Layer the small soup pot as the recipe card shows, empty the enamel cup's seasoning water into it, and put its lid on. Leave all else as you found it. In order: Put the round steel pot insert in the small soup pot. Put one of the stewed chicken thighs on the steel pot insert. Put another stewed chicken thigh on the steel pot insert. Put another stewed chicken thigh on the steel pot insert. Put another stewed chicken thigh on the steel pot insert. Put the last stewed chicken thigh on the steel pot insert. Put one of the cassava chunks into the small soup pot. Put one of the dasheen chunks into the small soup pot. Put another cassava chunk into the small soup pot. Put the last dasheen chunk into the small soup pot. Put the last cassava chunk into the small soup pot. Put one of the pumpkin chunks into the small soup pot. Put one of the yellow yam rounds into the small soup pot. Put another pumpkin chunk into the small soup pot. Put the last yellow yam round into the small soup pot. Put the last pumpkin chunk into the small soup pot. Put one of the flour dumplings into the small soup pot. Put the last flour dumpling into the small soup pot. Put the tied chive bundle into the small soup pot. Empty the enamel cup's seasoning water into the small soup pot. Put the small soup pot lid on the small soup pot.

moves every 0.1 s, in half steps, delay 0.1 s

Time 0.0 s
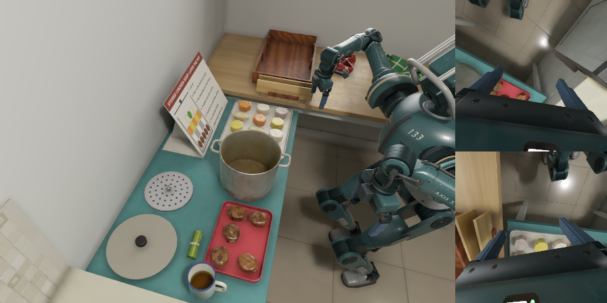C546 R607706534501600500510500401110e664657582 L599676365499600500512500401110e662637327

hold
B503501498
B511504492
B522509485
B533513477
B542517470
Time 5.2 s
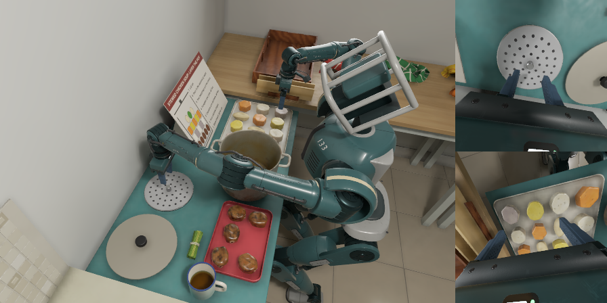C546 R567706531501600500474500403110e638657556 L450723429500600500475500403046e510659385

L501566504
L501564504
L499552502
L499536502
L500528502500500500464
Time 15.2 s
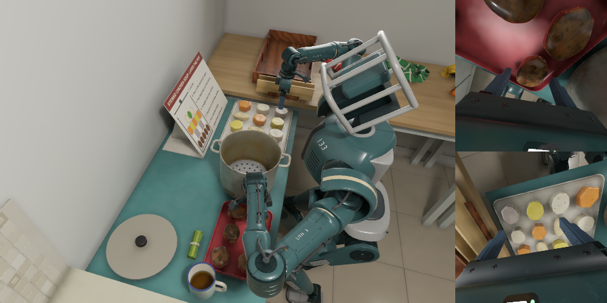C546 R567706531501600500474500403110e638657556 L537737397517598503486500599078e528671321

L500500500500500500496
L500500500500500500496
L500500500500500500496
L500500500500500500496
L500500500500500500496
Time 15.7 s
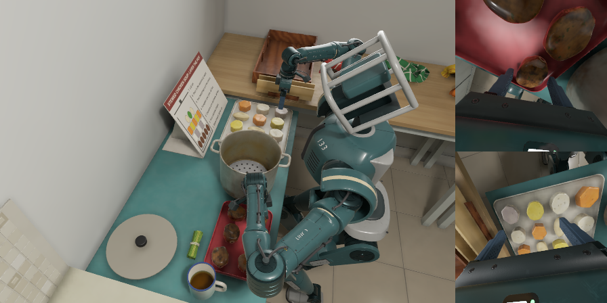C546 R567706531501600500474500403110e638657556 L537737397518598502486500599067e528671321

L500500500500500500496
L500500500500500500496
L500500500500500500496
L500500500500500500496
L500500500500500500496
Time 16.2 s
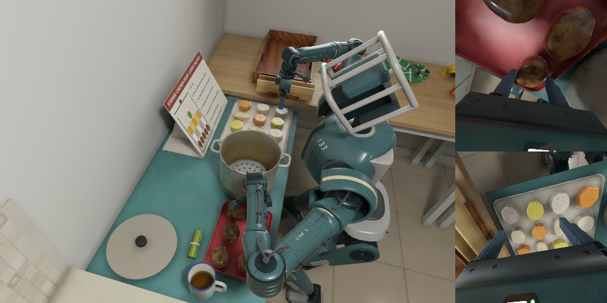C546 R567706531501600500474500403110e638657556 L537737397517598502486500599058e528671321

L500500500500500500496
hold
L500500500500500500496
hold
L500500500500500500496
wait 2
L500476500500500500506e502482500
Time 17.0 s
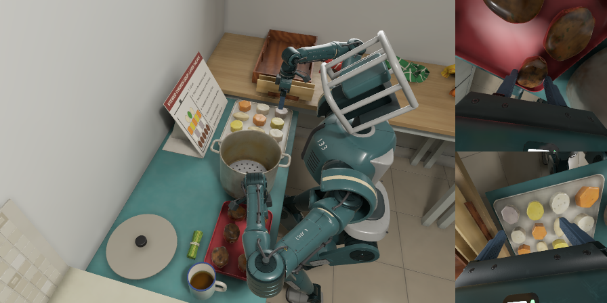C546 R567706531501600500474500403110e638657556 L537737397517598503486500599053e528671321

L500448500
L500420500500506502500
L500406500500516500500
L499400502500526500500
L498404507500534498500
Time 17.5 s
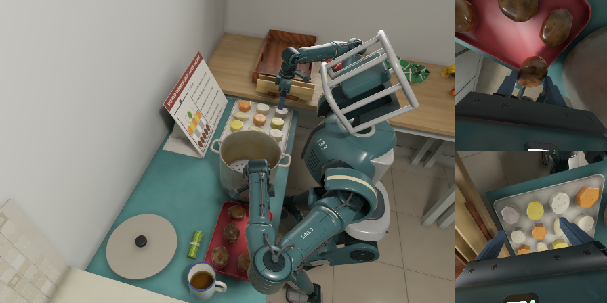C546 R567706531501600500474500403110e638657556 L537717397517599501496499600053e529663321

L498406509500538498500e490454527
L499408511500538500500e491452529
L498406515500538500500e488452536
L497410519500538500500e486456541
L495414530500540500500e482456550
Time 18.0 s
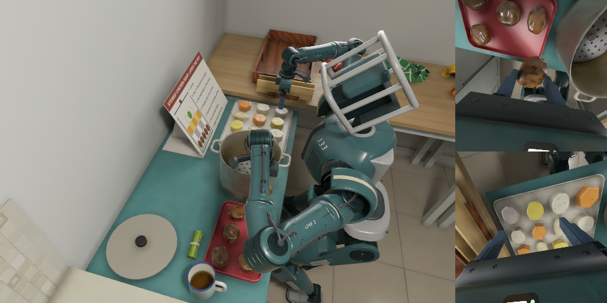C546 R567706531501600500474500403110e638657556 L536692400516599495531500595053e526651328

L495420538500538500500e480456559
L495432555500538500500e475458574
L493452570500538500500e472466585
L492476582500538500500e471474596
L491496589500536500500e473486598
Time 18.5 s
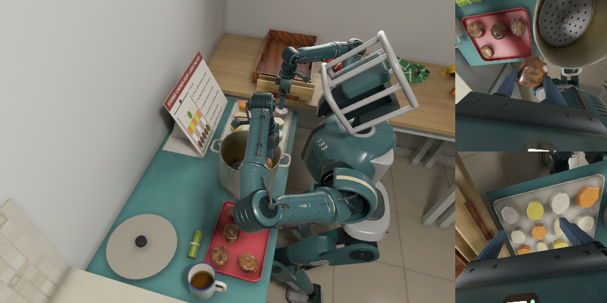C546 R567706531501600500474500403110e638657556 L535677416514598489562500578053e520641349

L492522582500536500500e477498588
L491546572500538500500e487496571
L493570547502538500500e487510547
L495586522502538501500e482532525
L497598505502536501500e478546512
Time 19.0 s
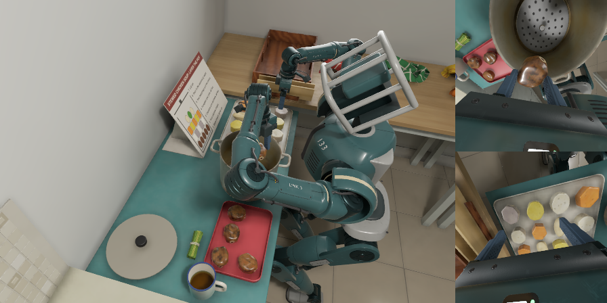C546 R567706531501600500474500403110e638657556 L533688431510598485583500556053e516641364

L498602500500532500500e479550507
L500606500500522500500e481552507
L500606500500510500500e483554506
L500606498e483564504
L501604498
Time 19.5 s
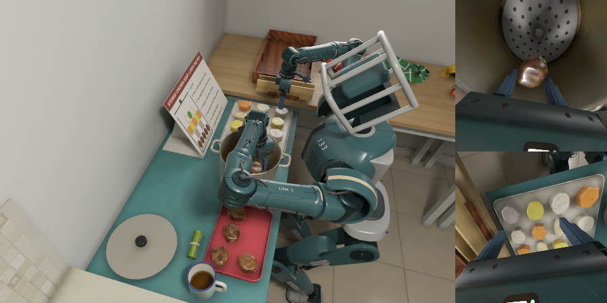C546 R567706531501600500474500403110e638657556 L533718431507598483592500538053e510658368

L502586500
L502564500
L500542500
L500530500500500500512
L498518500
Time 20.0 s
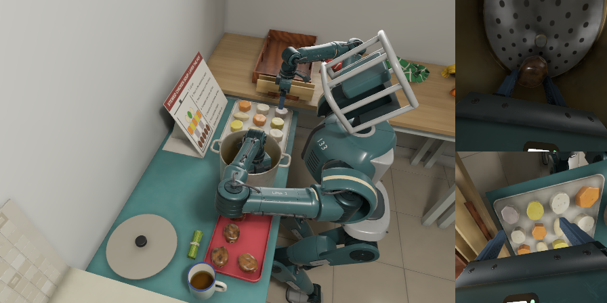C546 R567706531501600500474500403110e638657556 L533734431507598484592500538054e508667369

hold
L500502498
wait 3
L500500500
hold
hold
L500476500
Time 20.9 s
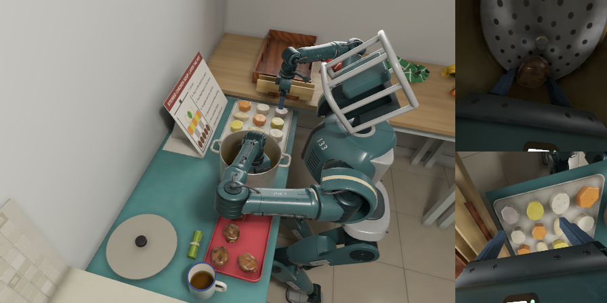C546 R567706531501600500474500403110e638657556 L533735431507598484592500538065e508668369

L500450500500500500513
L500420502
L500400502e509446494
L500390500e513438493
L500388500e515440492
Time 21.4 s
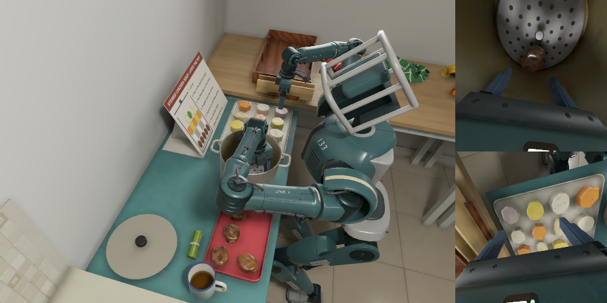C546 R567706531501600500474500403110e638657556 L533714431506598484592500538078e510657367

L500390498500494500500e516444492
L499392490500488500500e519448485
L497406462500482500500e520458458
L493432432500480500500e523474426
L491462405500480498500e525496403
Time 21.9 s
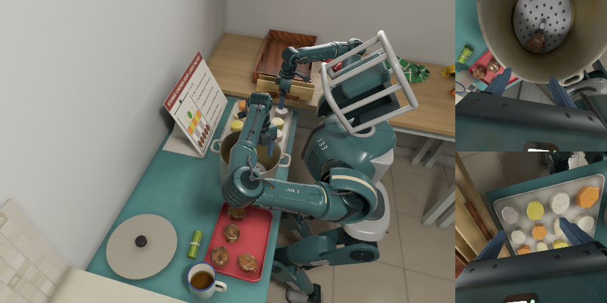C546 R567706531501600499474500403110e638657556 L532689423508599485587500548078e515645358

L492486395500480498500e528516392
L491498389500480500500e538524387
L491500389498480500500e546528387
L491502389498478499500e553534398
L489506389498478499500e561540400
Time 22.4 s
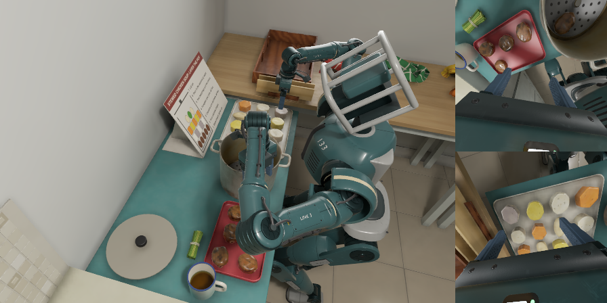C546 R567706531501600500474500403110e638657556 L530687398510599487578500562078e523649334

L489514389500480500500e571546404
L491522391500480500500e577550413
L490536395498480500500e581552422
L492552401498480499500e584550433
L494570417498480499500
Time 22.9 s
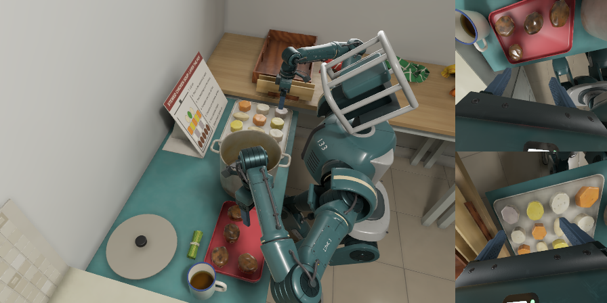C546 R567706531501600500474500403110e638657556 L527693370513599490565500576078e542662310

L493586432498478500500
L496598450498480500500
L498600466500482500500
L500584484500488502500
L499562494
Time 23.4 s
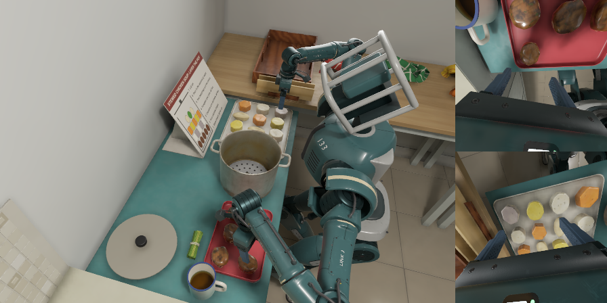C546 R567706531501600500474500403110e638657556 L526718355515598492550499587078e561674299

L500536498
hold
L500500500500498500500
hold
L498500500500500500500
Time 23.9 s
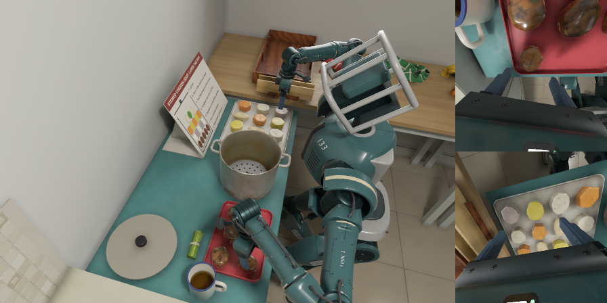C546 R567706531501600500474500403110e638657556 L526722355515599492549500587078e562674299

L500504500
L500518500
L500536498
L497548497
L497552497
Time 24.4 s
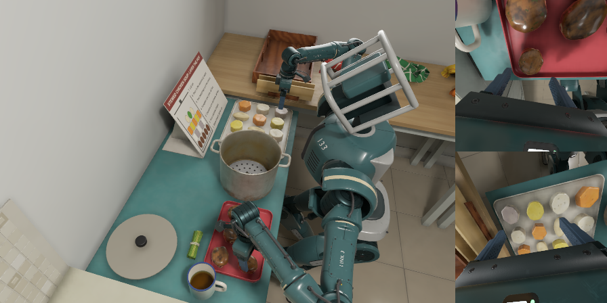C546 R567706531501600500474500403110e638657556 L526729355515598492549500587078e563675299

L497546497
L500534498500500500496
L500520498
L500510500500500500496
L500504500
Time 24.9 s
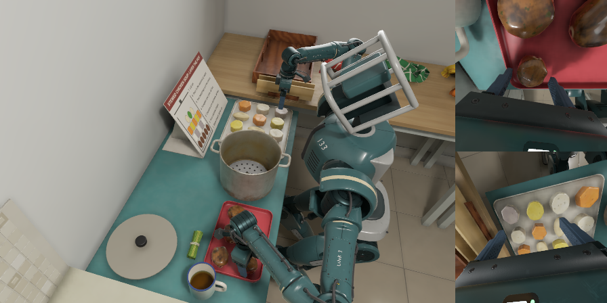C546 R567706531501600500474500403110e638657556 L525737354515598492549500587072e562675299

L500502500500500500496
hold
L500500500500500500496
hold
L498498500500500500496
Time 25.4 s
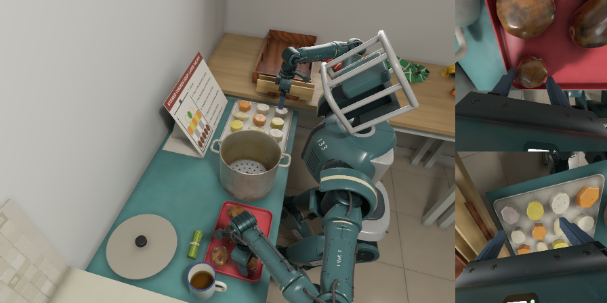C546 R567706531501600500474500403110e638657556 L525737354516598492549500587064e562675299

hold
L500500500500500502496
hold
L500500500500500500496
hold
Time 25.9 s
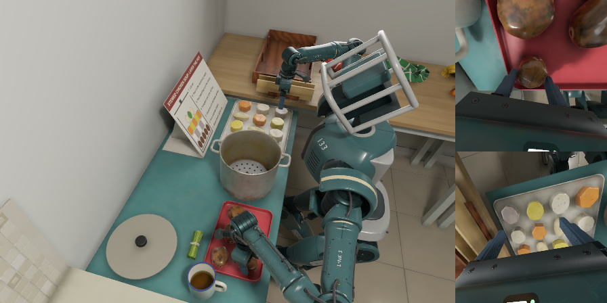C546 R567706531501600500474500403110e638657556 L525737354515599492549500587056e563675299

L500500500500500500496
hold
L500500500500500500506
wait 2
L500478500
L500452502
L502422508500496500500
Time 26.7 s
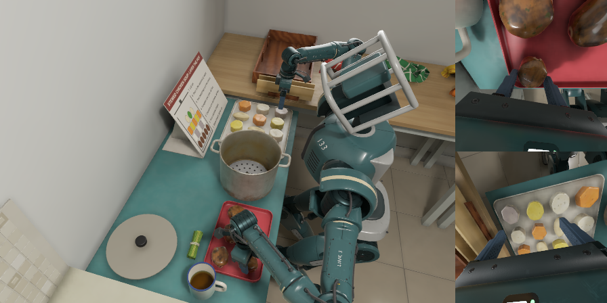C546 R567706531501600500474500403110e638657556 L525732354515599492549500587054e563675299

L503404514498494499500
L504398526498490499500
L505398538500486500500
L508404549500484500500e448468523
L512412563500484498500e437458530
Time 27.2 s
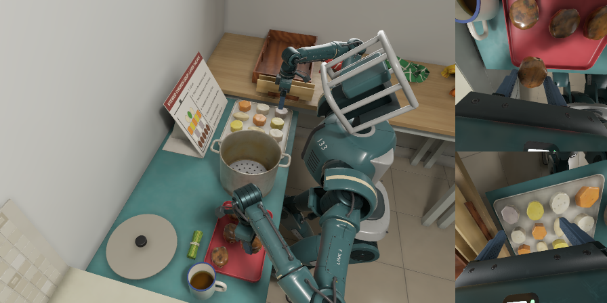C546 R567706531501600500474500403110e638657556 L527707362515599493540500592054e554670302

L513424577500484498500e430446542
L516438589500484500500
L516452597500484500500
L518466603500484500500
L519478607502484500500
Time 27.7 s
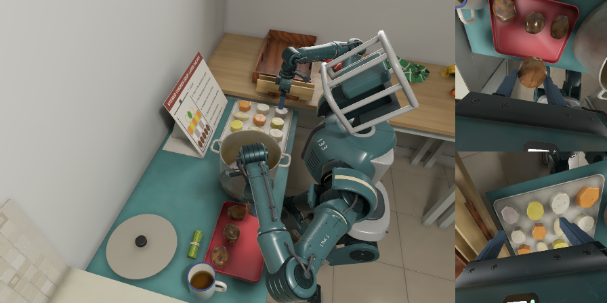C546 R567706531501600500474500403110e638657556 L531692382516598494528501596054e539659313

L519486609502484500500e442450581
L519494609502486500500e450450587
L519500609502484500500e454458594
L519502609502484500500e458464597
L518502611502484501500e466464603
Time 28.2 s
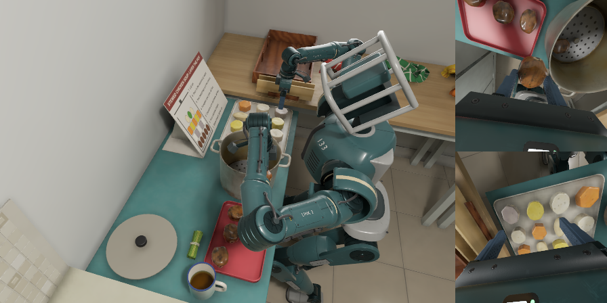C546 R567706531501600500474500403110e638657556 L537690414518598497513501599054e522644341

L518500611502484501500e474468603
L517504609502484500500e481476606
L517516607502484500500e487482602
L516534597502484501500e490494593
L512564571502486501500e487514571
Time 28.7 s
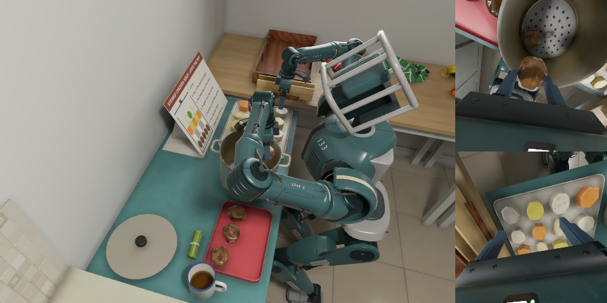C546 R567706531501600500474500403110e638657556 L542693441517598499498501600054e517638368

L504590540502488500500e484530541
L500606516e481540523
L499610504e480548518
L500608500e481548515
L500600498500500502500
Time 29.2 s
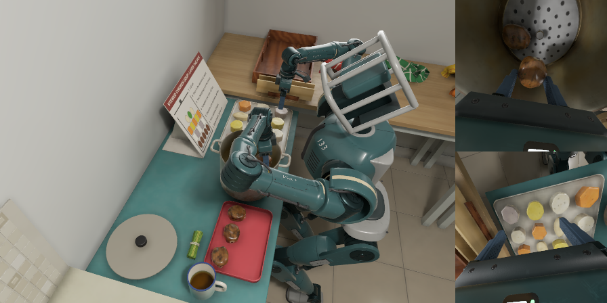C546 R567706531501600500474500403110e638657556 L543716447518598501493501600054e513646375

L500580498
L500560500
L500540500
L500530500500500500512
L500518498
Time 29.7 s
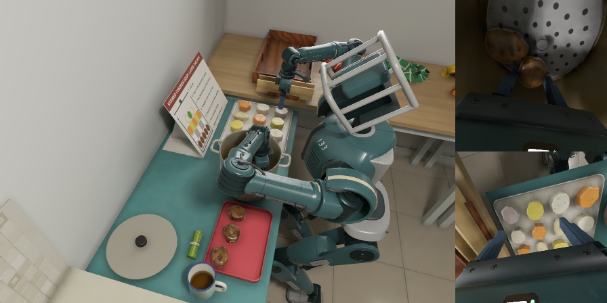C546 R567706531501600500474500403110e638657556 L543734446517598501493500600061e510656378

L500510500
hold
hold
hold
L500476500e505480497
L500450500500500500517
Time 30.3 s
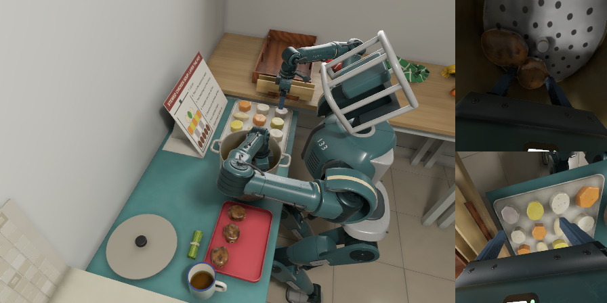C546 R567706531501600500474500403110e638657556 L543736446517598501493500600066e510657379

L498422500
L498406499
L497396495e516450473
L495394489500498500500e519450470
L489392482500496500500e519454462
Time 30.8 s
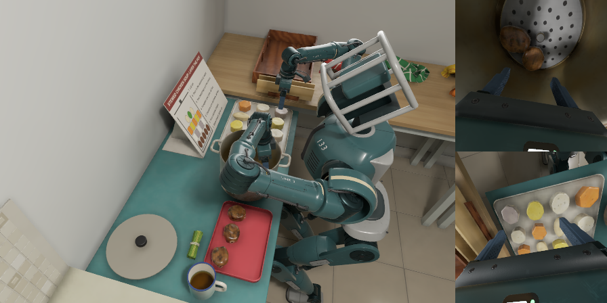C546 R567706531501600500474500403110e638657556 L542713446517599501492500600083e514644372

L483398473500492498500e520462456
L475406459500488498500e521468443
L470418446500486500500e522478433
L460434432500484500500e521490420
L453456419500484500500e522504414
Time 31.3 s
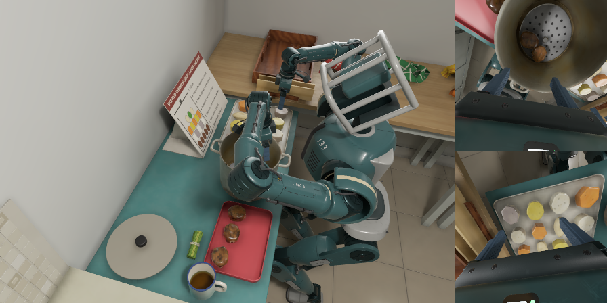C546 R567706531501600500475500403110e638657556 L536688435517599503483500599083e520637356

L448478410500484500500e522518408
L448494408498484499500e523526412
L445504406498482499500e526532415
L448514410498484500500e528536421
L458544424498484500500e522544433
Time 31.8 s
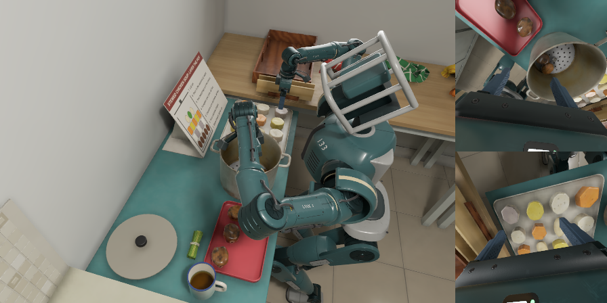C546 R567706531501600500474500403110e638657556 L522684412517598506468500595083e526644333

L467574444498484500500e516546449
L482596471498484500500e506544467
L494604491500484500500e499542480
L500608500500484500500e495538489
L500604500500486502500
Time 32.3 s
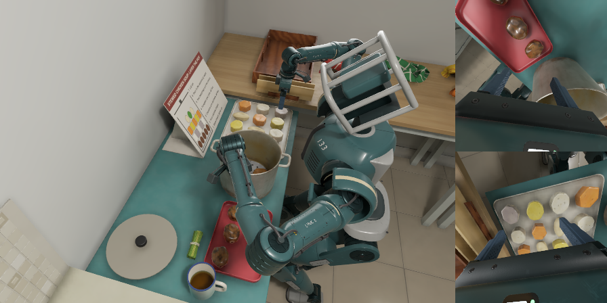C546 R567706531501600500474500403110e638657556 L517703402516598508456500590083e528653325

L500586500500490502500
L500560500
L500534500500498500500
hold
hold
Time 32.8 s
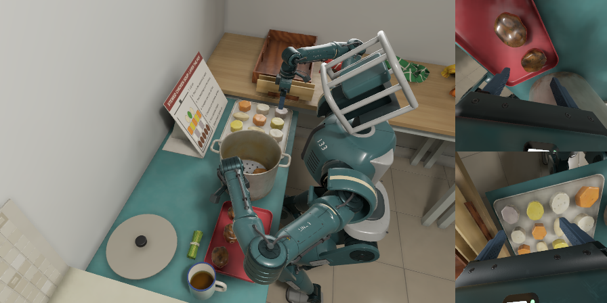C546 R567706531501600500474500403110e638657556 L516723402515598509449500586083e527661324

hold
hold
L500518502
L501538504
L503552503
L501552504e491514506
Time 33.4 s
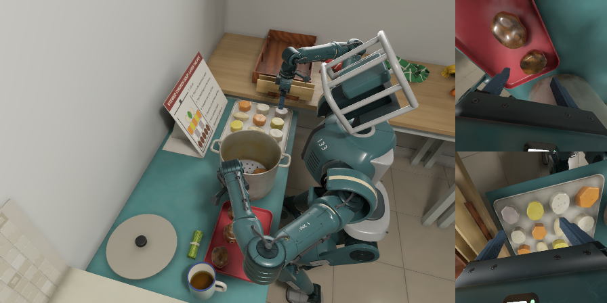C546 R567706531501600500474500403110e638657556 L517726402515598509449500586083e526662325

L500544502e493508506
L500534502500500500496
L500520502
L500510500500500500496
L500504500
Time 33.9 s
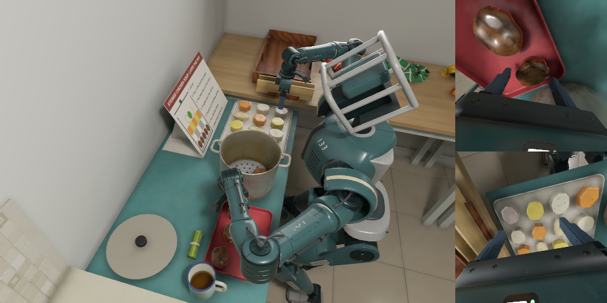C546 R567706531501600500474500403110e638657556 L517737403515598509449500586076e524665326

L500502500500500500496
L500500500
L500500500500500500496
hold
L500500500500500500496
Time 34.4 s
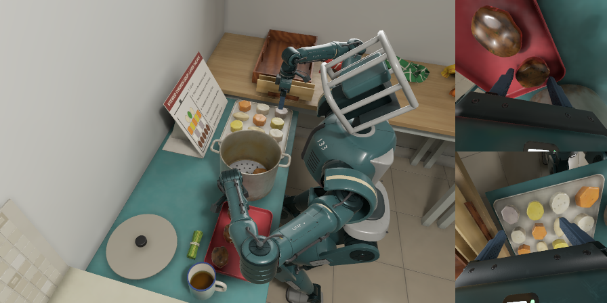C546 R567706531501600500474500403110e638657556 L517737403515598509449500586067e524666326

hold
L500500500500500500496
hold
hold
L500500500500500500496
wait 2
L500474500500500500496
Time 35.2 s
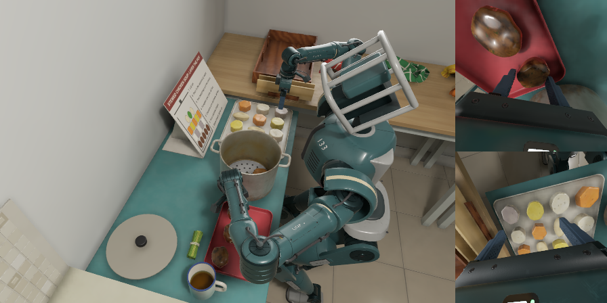C546 R567706531501600500474500403110e638657556 L517737403515598509449500586061e524666326

L500446500
L500416500500494502500
L500398500500488500500
L499384502500482500500e516450498
L499384502500478500500
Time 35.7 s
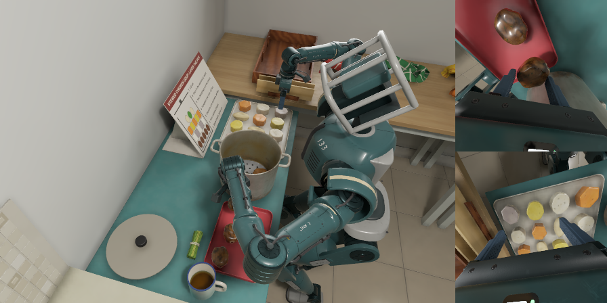C546 R567706531501600500474500403110e638657556 L517715403514598510443500582061e527658324

L499384502500476500500
L501386504500474498500
L504396524500474498500e502450524
L510410549498476500500e492442543
L518440578498476500500e481444565
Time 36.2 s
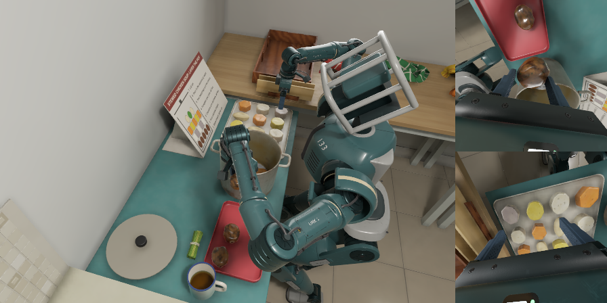C546 R567706531501600500474500403110e638657556 L517689406512598513427500568061e530648326

L523472599500474500500e474450579
L526492611502474500500e473456589
L528500612502474501500e478460594
L528506612502474501500e484464599
L526514611500474502500e489470602
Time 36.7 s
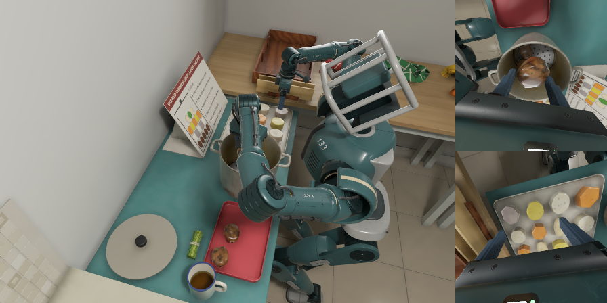C546 R567706531501600500474500403110e638657556 L525684436508599515412500547061e523633353

L524532603500474500500e492480599
L522554596502476500500e492492593
L517578576502476500500e491504579
L510594557502478501500e488516565
L506608533502484501500e483528548
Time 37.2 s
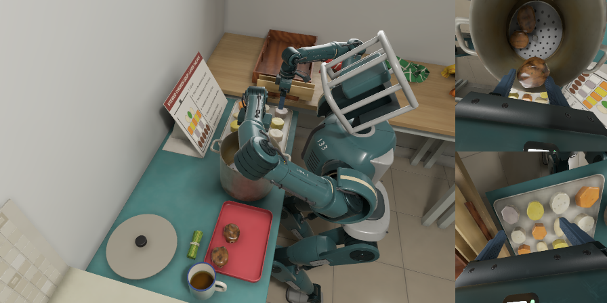C546 R567706531501600500474500403110e638657556 L530699458505599516404500527061e521631376

L502616516e480536536
L500614502e480542528
L500610498e482540527
L500590498
L501568498
